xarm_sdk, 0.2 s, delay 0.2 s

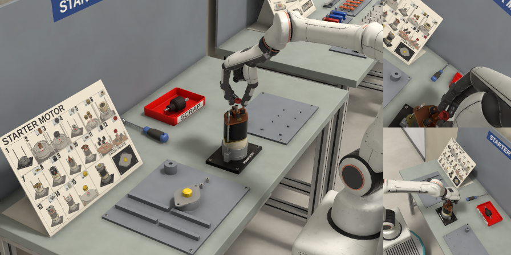R 500 -92 214, 0 0 -100, 100 0 0, 14, tips 22 48 176, 34 84 178, 9 83 178, -15 60 82, -31 58 75. Base. Camera -232 1410 1109, 44 -74 -51, -86 -52 0
arm.set_servo_cartesian([500.0, -92.3, 214.3, -179.8, 0.1, 89.9])
arm.set_gripper_position(86)
arm.move_thumb(21.9, 48.1, 176.4)
arm.move_index(34.0, 83.7, 178.1)
arm.move_middle(9.3, 82.7, 178.1)
arm.move_ring(-14.6, 60.0, 82.2)
arm.move_little(-31.0, 58.4, 74.9)
base.move(0.0, 0.0, 0.0)

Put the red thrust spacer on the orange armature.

arm.set_servo_cartesian([501.4, -90.8, 210.0, -180.1, 0.0, 89.9])
arm.set_gripper_position(3)
arm.move_thumb(22.1, 52.1, 175.4)
arm.move_index(33.4, 80.7, 177.1)
arm.move_middle(9.2, 81.1, 177.1)
arm.move_ring(-14.8, 60.4, 81.4)
arm.move_little(-30.4, 58.3, 74.8)
base.move(0.1, 0.0, 0.0)
